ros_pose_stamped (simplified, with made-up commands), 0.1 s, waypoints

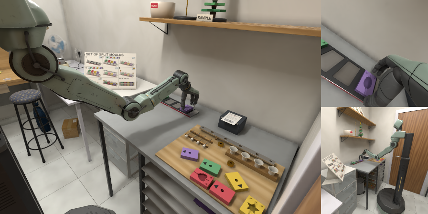R 841 -82 52, 2 0 -100, 100 -6 2, 79, tips 19 6 149, 31 105 150, 8 104 150, -13 52 67. Base. Camera -36 -655 594, 64 60 -48, 70 -71 3
pose: {position: {x: 0.8413, y: -0.0818, z: 0.0516}, orientation: {x: 0.730, y: 0.684, z: 0.009, w: 0.008}}
gripper: {position: 0.0793}
thumb: {thumb_x: 0.0194, thumb_y: 0.0062, thumb_z: 0.1487}
index: {index_x: 0.0308, index_y: 0.1049, index_z: 0.1503}
middle: {middle_x: 0.0079, middle_y: 0.1044, middle_z: 0.1497}
ring: {ring_x: -0.0134, ring_y: 0.0522, ring_z: 0.0674}
base: {forward: 0.0000, left: 0.0000, turn_left: 0.000}

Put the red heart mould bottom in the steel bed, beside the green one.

pose: {position: {x: 0.7887, y: -0.1978, z: 0.0702}, orientation: {x: 0.845, y: 0.535, z: 0.005, w: 0.008}}
gripper: {position: 0.0800}
thumb: {thumb_x: 0.0199, thumb_y: 0.0068, thumb_z: 0.1487}
index: {index_x: 0.0307, index_y: 0.1054, index_z: 0.1502}
middle: {middle_x: 0.0078, middle_y: 0.1048, middle_z: 0.1497}
ring: {ring_x: -0.0134, ring_y: 0.0493, ring_z: 0.0780}
base: {forward: 0.0000, left: 0.0000, turn_left: -0.001}
